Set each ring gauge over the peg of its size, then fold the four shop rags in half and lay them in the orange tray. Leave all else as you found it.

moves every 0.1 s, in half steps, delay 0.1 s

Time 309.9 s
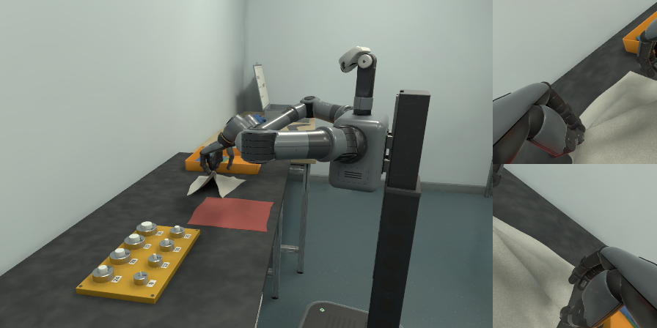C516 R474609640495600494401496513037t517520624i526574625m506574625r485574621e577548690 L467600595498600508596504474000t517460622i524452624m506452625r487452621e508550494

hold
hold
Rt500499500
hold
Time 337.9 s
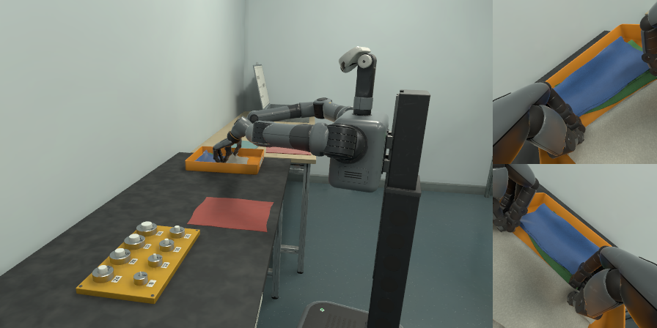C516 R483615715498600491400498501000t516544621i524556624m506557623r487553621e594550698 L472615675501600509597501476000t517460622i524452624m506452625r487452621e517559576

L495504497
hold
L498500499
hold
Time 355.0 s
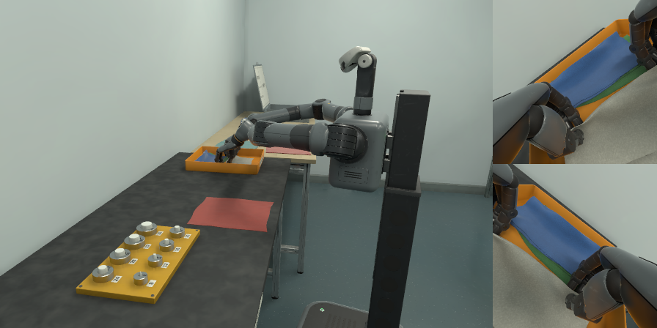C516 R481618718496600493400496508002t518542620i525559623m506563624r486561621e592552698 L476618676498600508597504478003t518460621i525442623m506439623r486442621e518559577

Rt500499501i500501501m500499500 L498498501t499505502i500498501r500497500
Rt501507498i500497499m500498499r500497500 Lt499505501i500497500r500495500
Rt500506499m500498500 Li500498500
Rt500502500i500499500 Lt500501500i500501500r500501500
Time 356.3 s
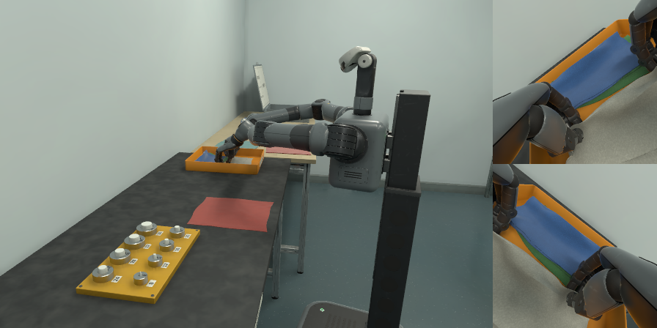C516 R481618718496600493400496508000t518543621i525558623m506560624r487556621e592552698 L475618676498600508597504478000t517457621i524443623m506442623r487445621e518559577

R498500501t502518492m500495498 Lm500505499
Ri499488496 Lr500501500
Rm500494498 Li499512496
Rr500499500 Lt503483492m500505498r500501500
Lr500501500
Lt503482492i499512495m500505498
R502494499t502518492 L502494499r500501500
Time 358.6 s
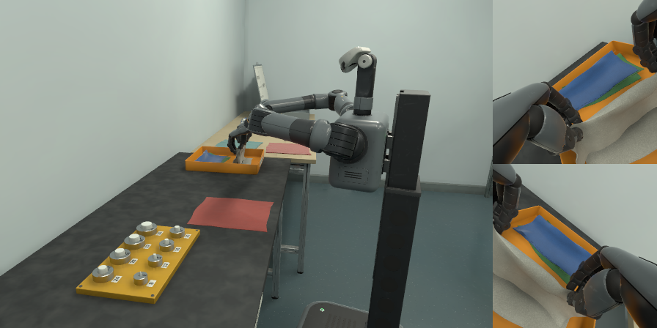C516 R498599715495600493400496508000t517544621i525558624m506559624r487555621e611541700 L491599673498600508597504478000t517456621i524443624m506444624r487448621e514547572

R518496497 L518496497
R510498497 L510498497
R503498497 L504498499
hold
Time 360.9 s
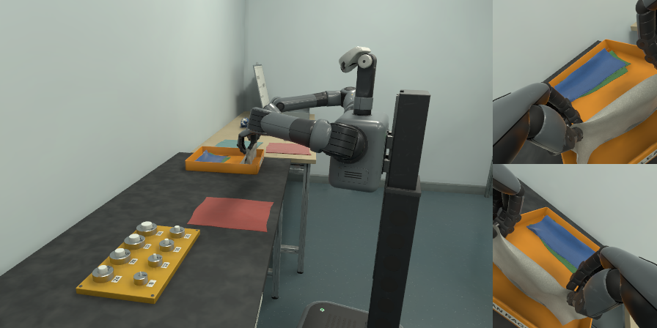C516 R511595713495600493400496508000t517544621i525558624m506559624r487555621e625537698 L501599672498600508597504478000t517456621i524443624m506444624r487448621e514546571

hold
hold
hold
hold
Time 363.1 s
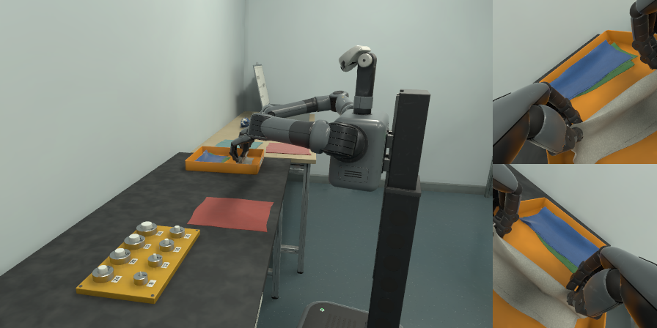C516 R499607714496600494400496508000t517544621i525558624m506559624r487555621e612542700 L492610673498600508597504478000t517456621i524443624m506444624r487448621e514552572

R488512501 L492506502
R492508502 L496504501
R496504501
L499500498
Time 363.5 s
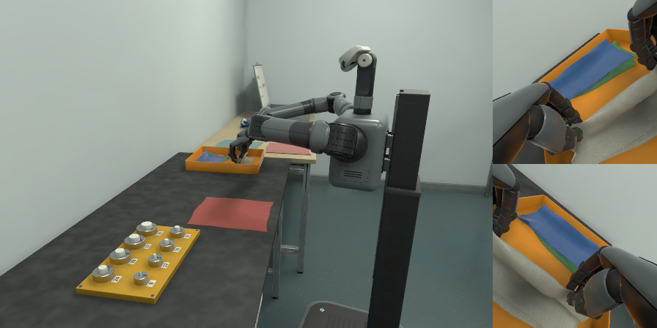C516 R497609715496600494400496508000t517544621i525558624m506559624r487555621e610544701 L491611674498600508597504478000t517456621i524443624m506444624r487448621e514553572

hold
L500500500
hold
hold
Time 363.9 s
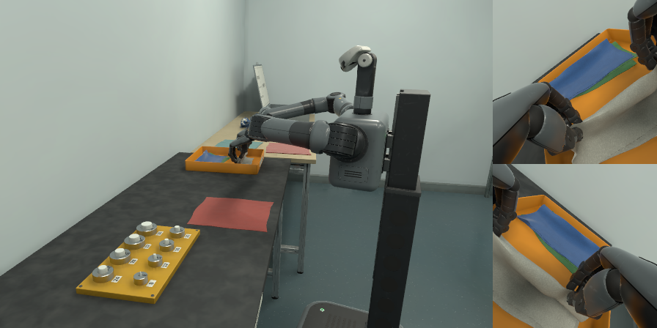C516 R497609715496600494400496508000t517544621i525558624m506559624r487555621e610544701 L491611674498600508597504478000t517456621i524443624m506444624r487448621e514553572

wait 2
R494500500 L498500501
R488500501 L494500500
R482502503e481498497 L490502501
R480502503 L488502501
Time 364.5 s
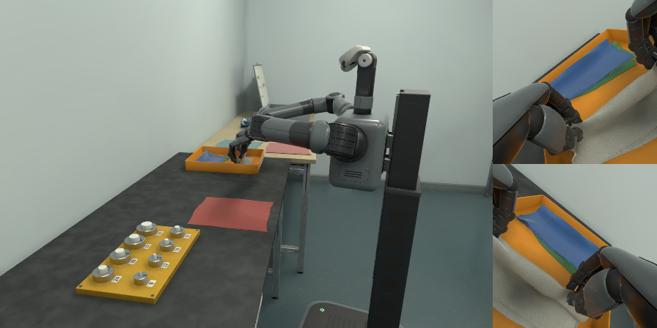C516 R496610715496600494400496508000t517544621i525558624m506559624r487555621e609544700 L490611674498600508597504478000t517456621i524443624m506444624r487448621e514553573

R478502502 L488502501
R478502504 L488502501
R478506504 L488504501
R478508504 L486506502
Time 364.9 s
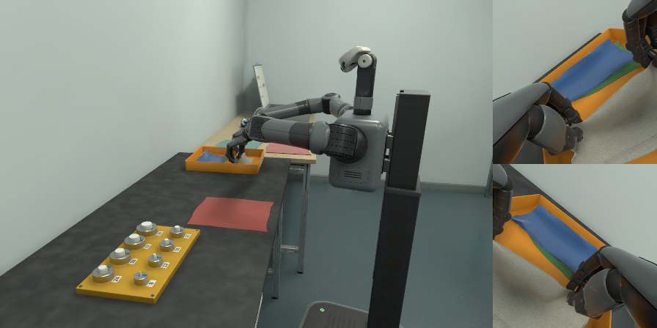C516 R491610716496600494400496508000t517544621i525558624m506559624r487555621e604545700 L487611674498600508597504478000t517456621i524443624m506444624r487448621e515554573

R480508503 L487508504
R482508503 L488506501
R488508501 L492504500
R492506500 L494504500
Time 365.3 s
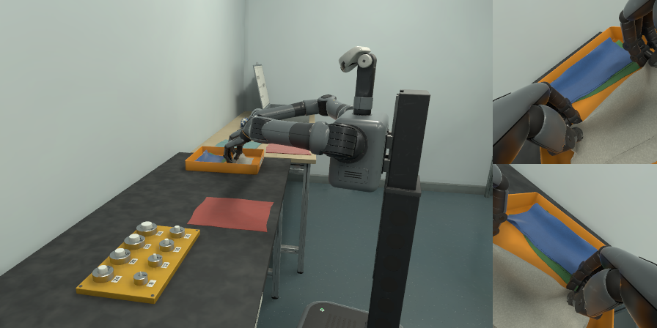C516 R487612717496600494400497508000t517544621i525558624m506559624r487555621e599547699 L485613675498600508597504478000t517456621i524443624m506444624r487448621e515555574

hold
L500500500
R500500500
hold
L500500500
R500506500 L500504500
R502512499 L500510500
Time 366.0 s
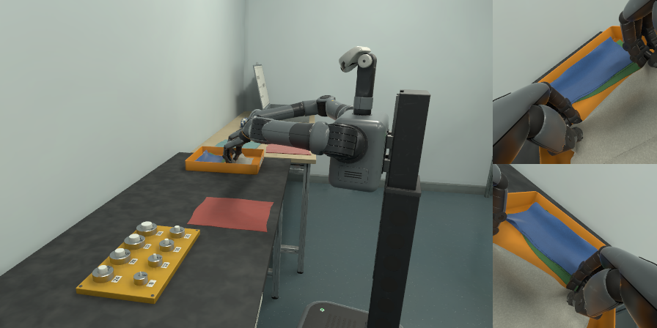C516 R486613717496600494400496508000t517544621i525558624m506559624r487555621e598547699 L484613675498600508597504478000t517456621i524443624m506444624r487448621e515555574

R502514499 L502512499
R502512499 L502512499
hold
R499502498
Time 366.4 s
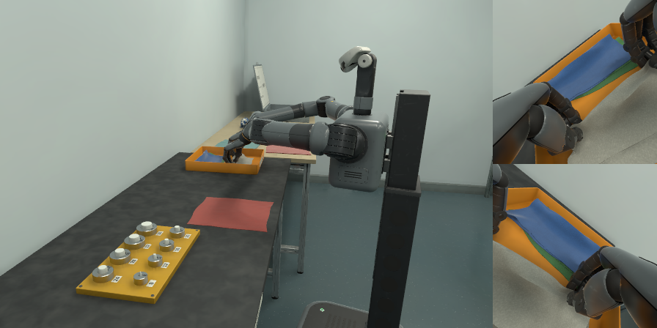C516 R486616717496600494400496508000t517544621i525558624m506559624r487555621e598548699 L484616675498600508597504478000t517456621i524443624m506444624r487448621e516556574

hold
R500500500
hold
Rt503517493i499488496
Rt502514494i499490496m500495498 Lt502487495i499511496m500505498r500499500
Rt502512495i499490497 Lt501500500i500503499m500500499r500495500
Rt501507497i499493498m500497499r500501500 Lt500509502i500498501m500497501r499492500
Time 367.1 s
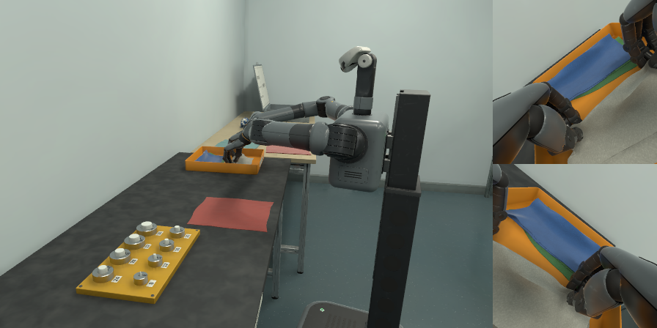C516 R486616717496600494400496508000t517544622i525559624m506559624r487555621e598549699 L484616675498600508597504478000t517457622i524443624m506444624r487447621e516557574

Rt500498500i500498499m500499500r500503500 Lt500510502i500497500m500496500
Rt500491502i500501500m500500501r500505500 Lt500510502m500497501
Rt500490502 Lt500504501i500498500
Rt500491502i500502501m500501500
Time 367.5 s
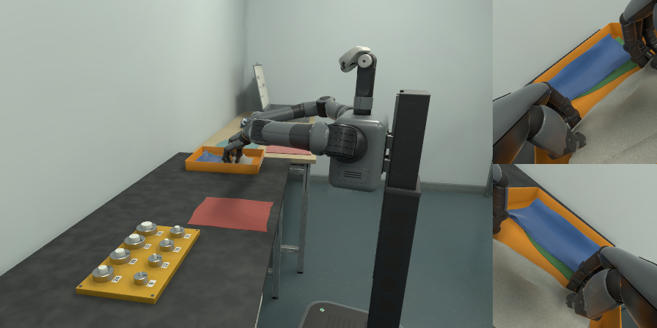C516 R486616717496600494400496508005t517537623i525559624m506559625r486559621e598549699 L484616675498600508597504478011t517467624i525440624m506440625r486440621e516557574

Rt500494501i500503501m500502500r500503500 Lt500502500i500497500m500498500r500497500
Ri500504500m500503500r500503500
Rt500498500i500503500m500503500 Lm500498500
hold
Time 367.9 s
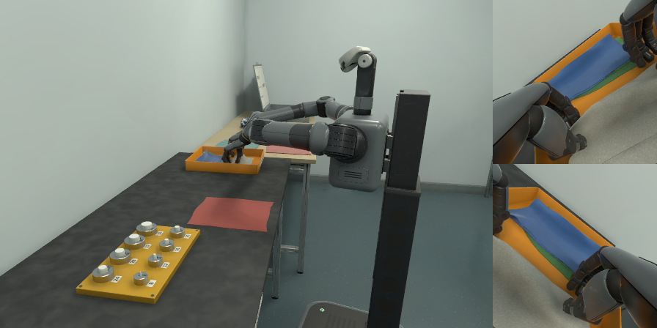C516 R486616717496600494400496508013t517532624i525562625m506562625r486562621e598549699 L484616675498600508597504478014t517469624i525438624m506438625r486438621e516557574

Rt500498500i500502500m500502500r500502500 Lt500502500i500498501m500498500r500498500
Rt500497500i500503500m500503500r500503500 Lt500503500i500497501m500497500r500497500
Li500497500
Rr500502500 Lm500498500
hold
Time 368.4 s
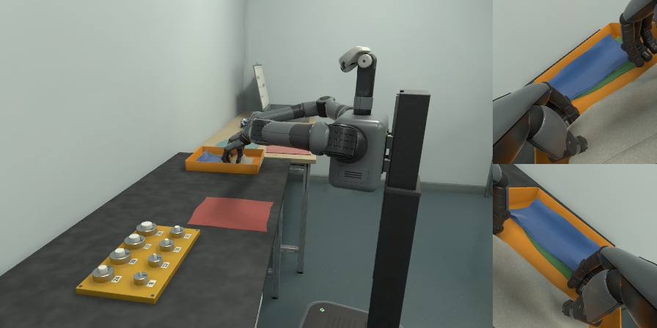C516 R486616717496600494400496508020t517529624i525565625m506565625r486565621e598549699 L484616675498600508597504478020t517472624i525435625m506435625r486434621e516557574

hold
Rt500498500i500502500m500502500r500502500 Lt500502500i500498500m500498500r500498500
Rt500496500i500503500m500503500r500503500 Lt500504500i500497500m500497500r500497500
Rm500503500 Lt500503500
hold
Rt500498500i500502500m500502500r500502500 Lt500501500i500498500m500498500r500498500
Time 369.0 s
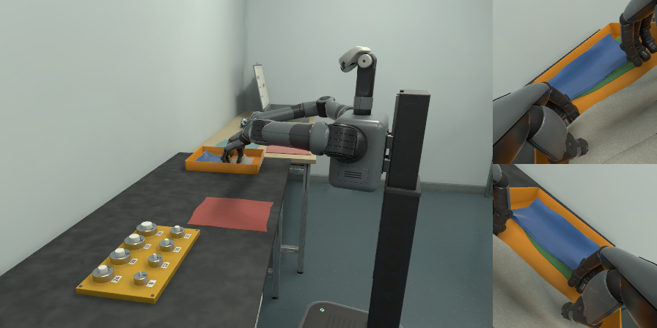C516 R486616717496600494400496508027t517525624i525568625m506569625r485569621e598549699 L484616675498600508597504478027t517475624i525432625m506432625r485431621e516557574

Rt500497500i500503500m500503500r500503500 Lt500503500i500497500m500497500r500497500
hold
hold
hold
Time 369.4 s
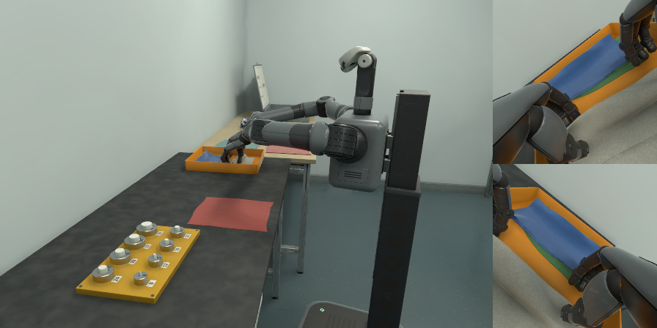C516 R486616717496600494400496508032t517522624i526571625m506571625r485572621e598549699 L484616675498600508597504478032t517477624i526429625m506429625r485429621e516557574

hold
Rt500499500i500501500m500501500r500501500 Lt500502500i500499500m500499500r500499500
hold
Lt500501500
Rt500499500
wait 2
R502488499t500499500i500501500 L500490500i500499500m500499500r500499500e500488500
R502476499t500498500m500501500r500501500 L500478500t500501500
R504464499i500501500 L500462500i500499500
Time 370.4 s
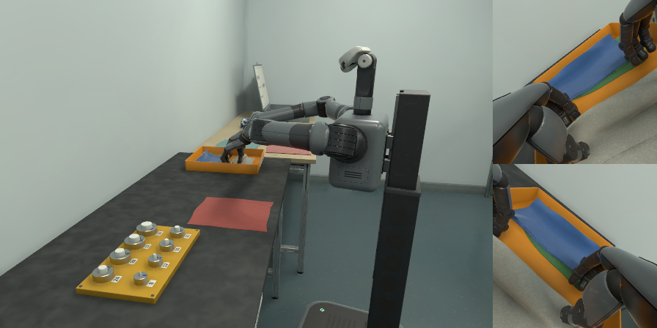C516 R486615717496600494400496508034t517521624i526572625m506572625r485573621e598548699 L484615675498600508597504478035t517479624i526428625m506428625r485427621e516556574

R504456499i500501500m500502500r500502500 L499454498t500502500i500499500m500499500r500499500
R504452499i500501500 L499452498i500499500
R503454497t500499500i500501500e508478498 L499452498i500499500m500498500r500498500
R504458499i500501500m500501500 L500456500i500499500
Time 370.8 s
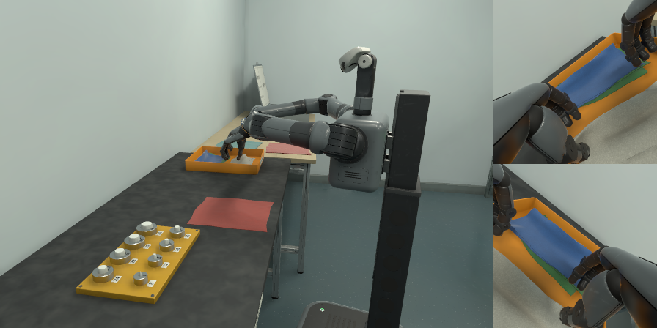C516 R487606717496600494400496508037t517520624i526574625m506574625r485574621e600546699 L484606675498600508597504478038t517480624i526426625m506426625r485426621e515552573

R504460499t500499500i500501500r500501500 L500460500t500501500i500499500
R502468499 L500468500
R502478499 L500478500
R500488500
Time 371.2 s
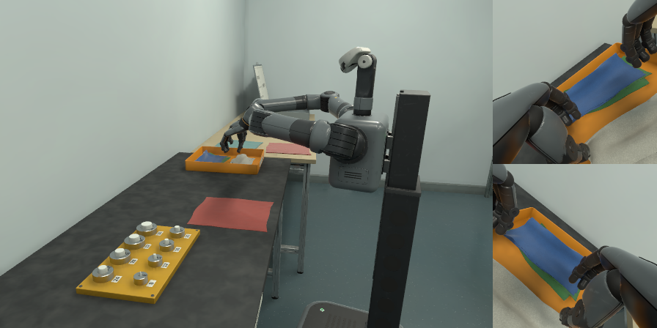C516 R488598717496600494400496508039t516519624i526575625m506575625r485575621e601542699 L484598675498600508597504478040t516481624i526425625m506425625r485425621e515548573

hold
L500500500
hold
R502502499
R510506497 L506506498501500502500e499492498
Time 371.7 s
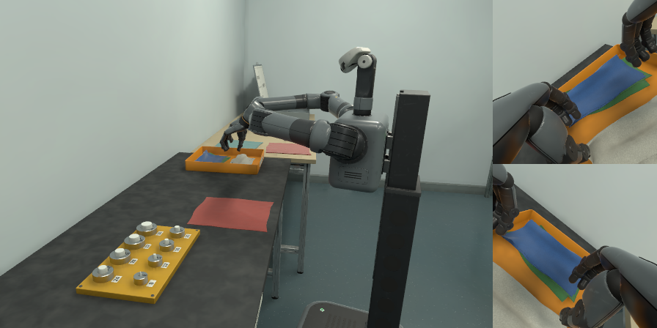C516 R488597717496600494400496508039t516519624i526575625m506575625r485575621e601542699 L484597675498600508597504478040t516481624i526425625m506425625r485425621e515547573

R520512497499500502500t500501500i500499500m500499500r500499500 L513512496t500499500i500501500m500501500r500501500e497496497
R531520493 L521520494501500502500
R539526491501500504500r500498500 L525526493501500502500t500498500r500502500
R541526491501502504500i500499500m500499500 L525528493501500504500t500499500i500501500m500501500
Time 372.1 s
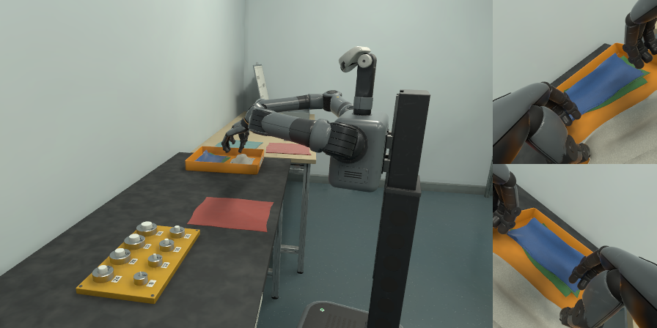C516 R491599716495600493400495508038t517519624i526574625m506574625r485575621e605541700 L487599674497600508597505478039t516481624i526426625m506425625r485425621e515547572

R542526493t500501500 L526528495t500499500
R537528492499500502500t501505499i500497499m500498499 L526530495501502502500i500501500m500501500
R535534492499500504500t500501500i500499500m500499500 L523532494499502502500
R528538494 L517536495501500502500
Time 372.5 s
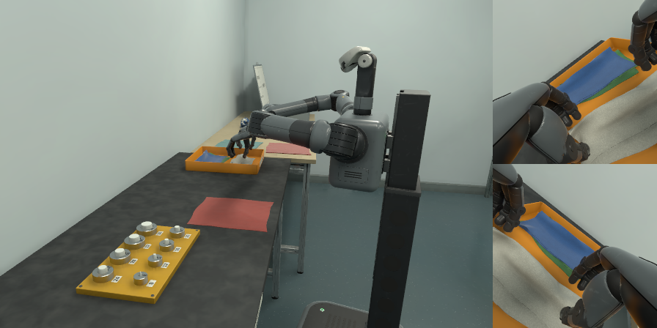C516 R500605714492599494401493509036t517521624i526573625m506573624r485573621e615541700 L492605673495599509597507477037t517480624i526427625m506426625r485427621e514550571

R518542497 L513542496501500502500
R508544500 L506544498e501514504
R502540499 L502542499
R502532499 L500532500
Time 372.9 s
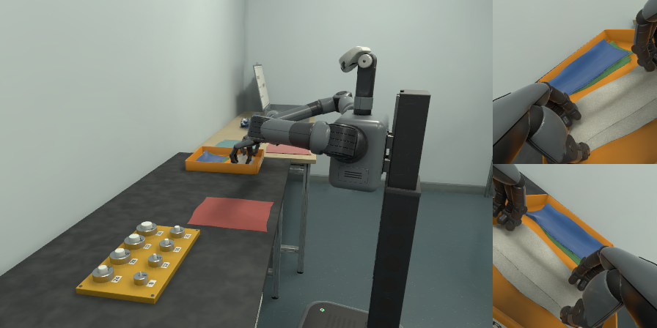C516 R504614713491599494401491509035t517521624i526573625m506573625r485573621e618543700 L495614672493599509597509477036t517480624i526427625m506427625r485427621e514554572

R501522498 L500522500
R499510498
hold
L498508501
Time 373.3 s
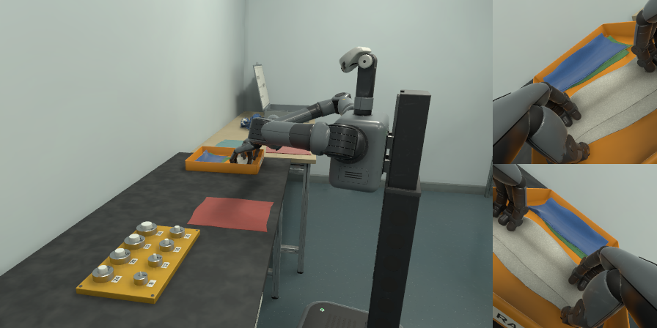C516 R505618713491599494401491509035t516521623i526573625m506573625r485573621e617544701 L495618672493599509597509477035t517479624i526427625m506427625r485427621e514556572

Rt501499500
Rt501502500i500498500m500498500r500497500 Lt500498500i500503500m500503500r500503500
R499506502t501506499i500496499r501493500 L496506501t500496499m500502499r501506500
R496504501t502513498i499492499m500496499 L496504501t501490498i500505499m500504499r501506500
R494504502t502522494i499488497m500494498 L494504502t501481496i499509498m500505498r500505500
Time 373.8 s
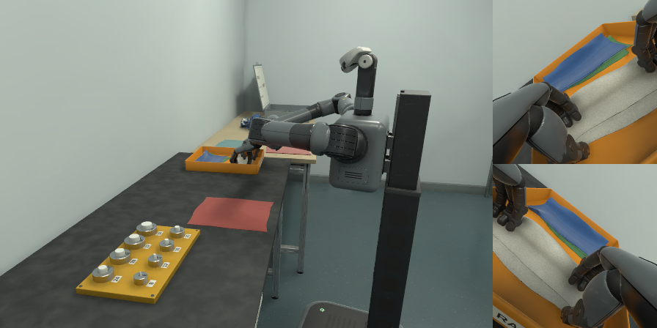C516 R505618713491599494401492509032t516522623i526571625m506571625r485571621e617544701 L495618672493599509597509477033t517478624i526429625m506429625r485429621e514556572

R494502502t502523493i499487497m500493498r500497500 L494502502t501482496i499509498m500505499
R494500502t502518494i499490497m500493498r500497500 L496500499t502480494i499512497m500507498r500503500
R496498501t501510497i499493498m500494499r500496500 L498498499t502486495i499509498m500507499r500503500
R496498501t501506499i500494499m500495500r500496500 L496500499t501490496i499508498m500507499r500504500
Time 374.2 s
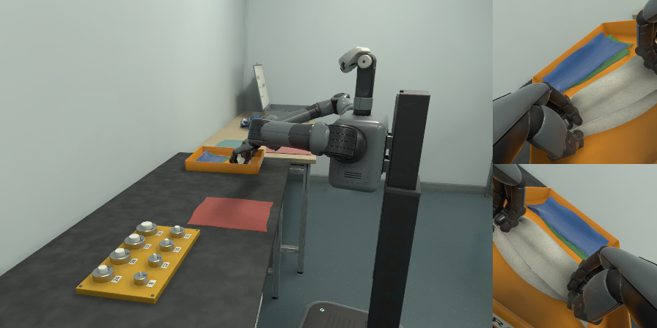C516 R503619713491599494401492509000t519545617i525558622m506564623r486565621e616545701 L494619672493599509597509477006t518459619i525439623m506434623r486434621e514556572

R496500501m500496500r500496500 L494500500t501492497r500504500
R496500501t501505499i499493499m500496500r500496500 Lt501491497i499509498m500504500r500504500
R496500501t498486506i500505502m500502502r500498500 L496500499t501490496m500504499r500504500
R496500501t499488505m500504502r500497500 L496500501t501489496i499510497m500505499r500503500
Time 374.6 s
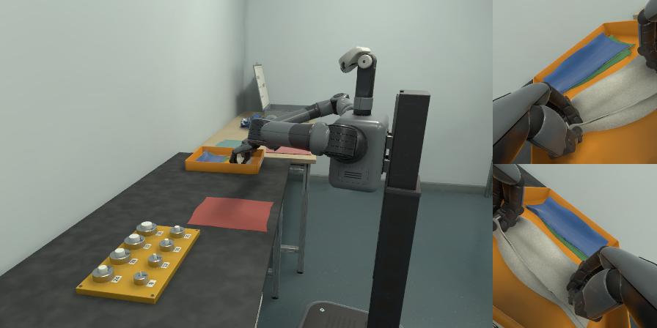C516 R503619714491599494401491509000t518547618i524557623m506558622r486560621e615545701 L493619672493599509597509477000t518456619i525441623m506440623r486440621e514556572

R496500501t500496502i500500501m500501501r500497500 L496500501t501488496i499511497m500505499r500503500
R496500501t499496502m500497501r500498500 L496502501t501488495i499511496
Rt500505499i500497499m500498500 L496502499t501487495i499512496m500505499r500503500
R496502501t501514495i499492497m500496498r500499500 L496502499t501486494i499513495r500503500
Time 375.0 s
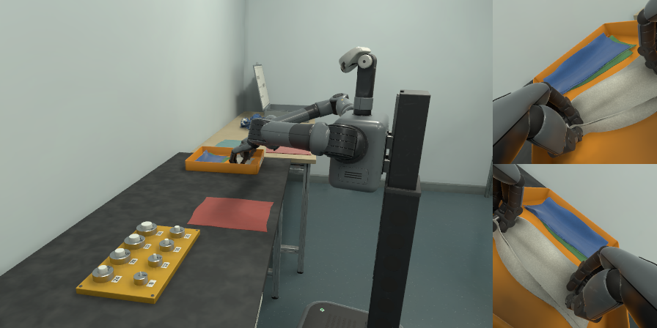C516 R502618714491599494401491509003t518539622i525558624m506559624r487557621e614545701 L492619673493599509597509477000t518456620i525441624m506443623r487443621e514556572

R496502501t502523490i499488495m500494497r500498500 Lm500505498
Rt502518492i499490496
L498502501t501486494
Ri499490496r500499500
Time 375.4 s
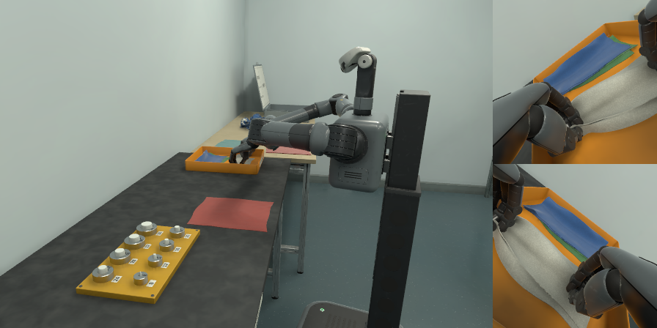C516 R501619714491599494401491509000t517548620i524556623m506555623r487555621e614545701 L492619673493599509597509477000t518455620i525441624m506444623r487446621e514556572

Rt500493504i500499501m500499502r501494500 Li499514495
Rt500494504 Lr500501500
Rt500496503i500498501m500498501r501494499 Lt501485494m500505499
Rt500501501i500496500m500496500r500496499
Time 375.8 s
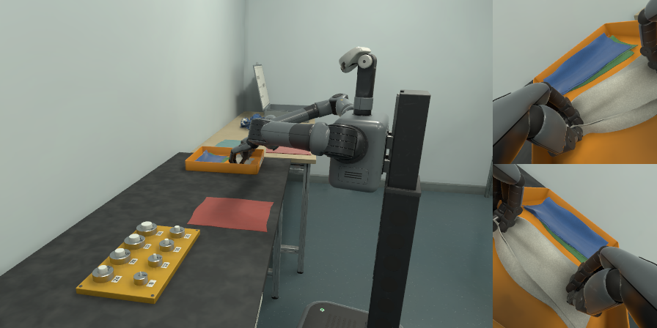C516 R501619714491599494401491509000t517544623i524556624m506554624r487551621e614545701 L492618673493599509597509477000t518455620i525441624m506444623r487446621e514556572

Rt500502501i500495500m500495500 Lt501485493m500505498
Rt500499501i500498500m500501500r500505500 Lt501484493i499515495m500506498r500501500
R500502500t500491500i500502500m500505500r499507500
R500500500t500495499i500497499m500501499r500504500
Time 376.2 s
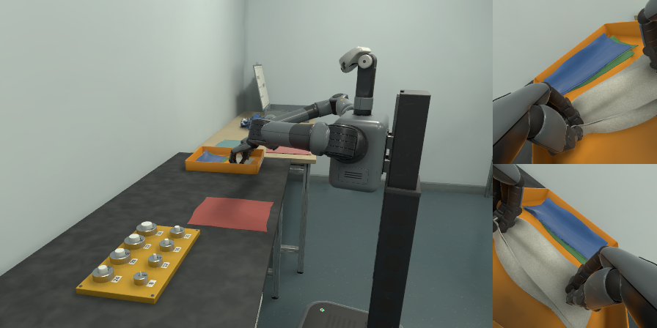C516 R501618714491599494401491509000t517544624i524555625m506553625r487550621e614545701 L492618673493599509597509477000t518455621i525441625m506444624r487447621e514556572

R500496500t500489499i500502499m500504500r499506500e498490499 Lt502483492i499516494m500506497r500502500
R501492502i500501500m500501500r500503500
R500490500t500489499i501508500m500506500r499508500
R502494499t500498500i500504500m500503500r500504500
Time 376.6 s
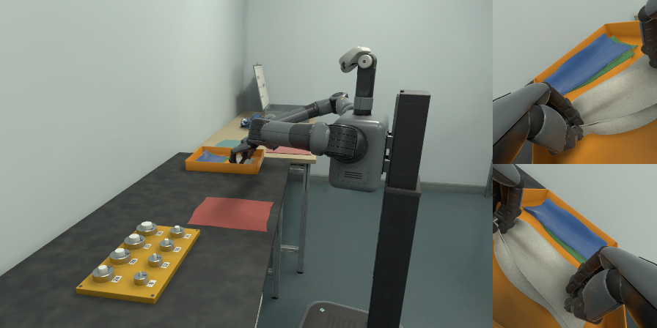C516 R501617714491599494401492509006t517534623i524556625m506557625r487556621e614544701 L491618673493599509597509477000t518455621i525442625m506445624r487449621e514556572

R502496499t500496501i501508500m500508500r499508500
R502498499t500499501i500504500m500504500r500504500
R502498499501500502500t500494501i501509500m500509500r499509500
R504498501t500499500i500502500m500501500r500502500
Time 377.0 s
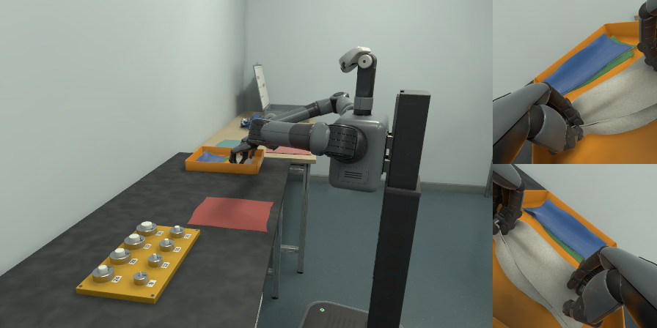C516 R502616714490599494401491509019t517529624i525564625m506565624r486565621e615543701 L491618673493599509597509477000t518455621i525442625m506445624r487449621e514556572

R504500501t500495500i501506500m500506500r499506500
R502502499t500499500i500501500m500501500r500501500
R502506499t500493500i501506500m500506500r499506500
R502510499t500494500i501505500m500506500r500505500
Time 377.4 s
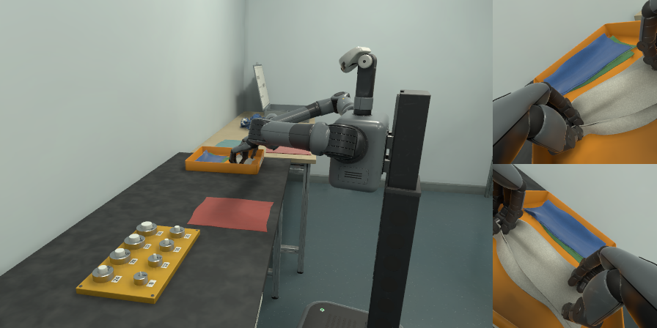C516 R503617714490599494401490509026t517526624i525569625m506569624r485569621e616543700 L491618673493599509597509477000t518455621i525442625m506445624r487449621e514556572

R502512499m500505500
R500512500
R500510500i500501500
hold
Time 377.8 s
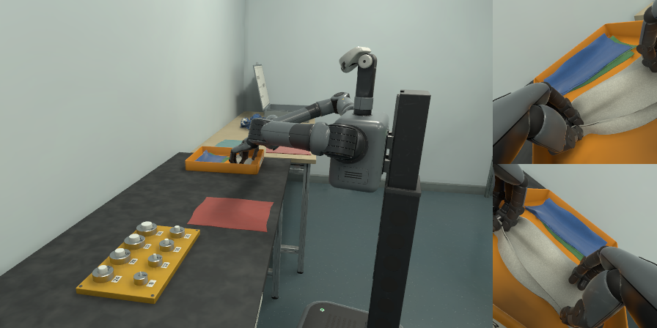C516 R503618714490599494401490509036t517521623i526573625m506574625r485574621e616544701 L492618672493599509597509477000t518455621i525442625m506445624r487449621e514556572

Rt500498500
hold
Rt500500501i500498500m500498500r500499500
R498508501t501503500m500499500r501494500
Rt501509499i500495499m500498499
R496508501t502519496i499490498m500495499r500495500
R496508501t502523493i499487497m500493498r500497500
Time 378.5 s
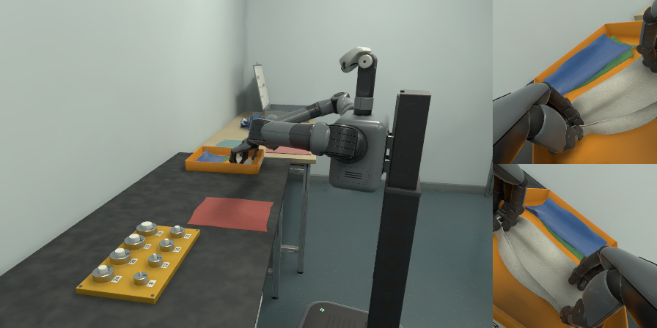C516 R503618714490599494401491509032t517523623i526571624m506573624r485569621e615544701 L492618672493599509597509477000t518455621i525442625m506445624r487449621e514556572

R496506501t502520493i499489497m500492498r500497500
R496502501t501512496i499492498m500493499r500496500
R496500501t500505500r500496500
R494500502t500504500i500495499m500496500r500496500
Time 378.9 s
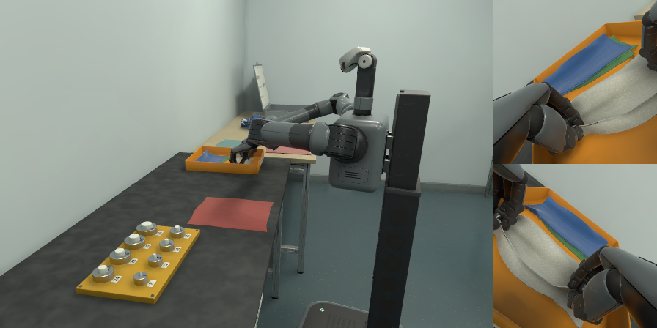C516 R502619714490599494401491509000t519545617i525559622m506564622r486565621e615544701 L491618673493599509597509477000t518455621i525442625m506445624r487449621e514556572

Rr500496500
R496500499t500501500i500495499m500497500r500496500
Rt499497502i500497500m500498501
Rt499494503i500499501m500499501
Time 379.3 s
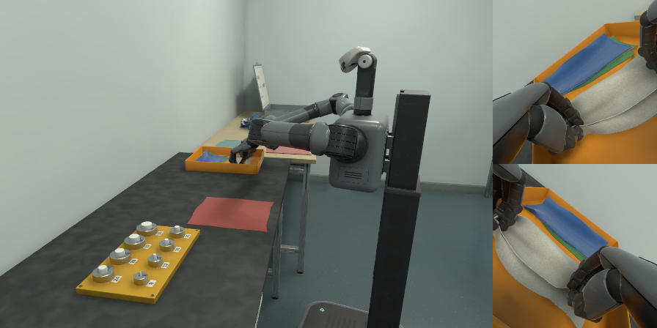C516 R501619714490599494401491509000t519545619i525560623m506561623r486560621e614545701 L491618673493599509597509477000t518455621i525442625m506445624r487449621e514556572

Rt499493503r500498500
Rr500497500
Rt499495502i500501501
hold
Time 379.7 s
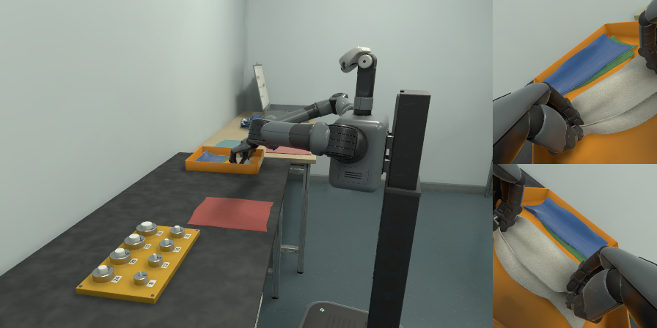C516 R501619714490599494401490509003t518540621i525559624m506560624r486558621e614545701 L491618673493599509597509477000t518455621i525442625m506445624r487449621e514556572

hold
R499504502t500495501i500501500m500501501r500502500
R497504503
R496504501t500500501i500498499r500499500
Rt500507498i500494498m500498499
